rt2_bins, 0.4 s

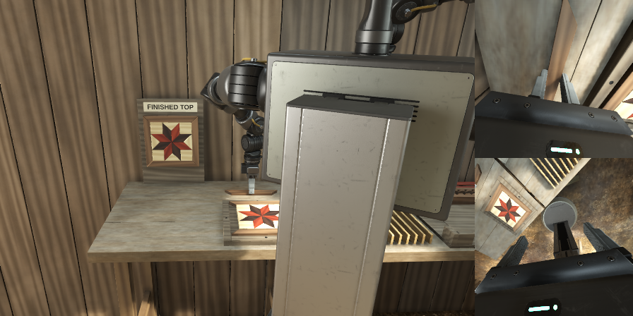R 317 13 453, 0 0 -100, 0 -100 0, 110. L 524 457 23, 0 -1 -100, -87 -50 0, 26. Base. Camera -673 -91 654, 83 43 -35, 46 -89 2

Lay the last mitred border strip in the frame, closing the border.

0 128 128 128 128 128 128 0 114 125 159 128 128 151 254 128 128 128
